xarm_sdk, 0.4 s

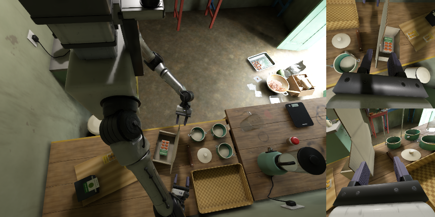R 290 -428 163, 31 94 -17, 95 -31 0, 61. L 324 -99 246, -26 -78 -57, -95 31 1, 40. Base. Camera 140 -373 1192, 8 37 -93, 99 -11 4
right.set_servo_cartesian([290.3, -428.2, 163.0, -179.0, -80.1, 70.8])
right.set_gripper_position(554)
left.set_servo_cartesian([323.9, -99.1, 245.6, 179.3, -55.2, -107.8])
left.set_gripper_position(359)
base.move(0.0, 0.0, 0.0)

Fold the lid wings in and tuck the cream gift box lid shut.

right.set_servo_cartesian([290.7, -426.6, 163.0, -179.3, -80.1, 71.1])
left.set_servo_cartesian([323.9, -99.0, 245.8, 179.3, -55.2, -107.7])
base.move(0.0, 0.1, 0.0)
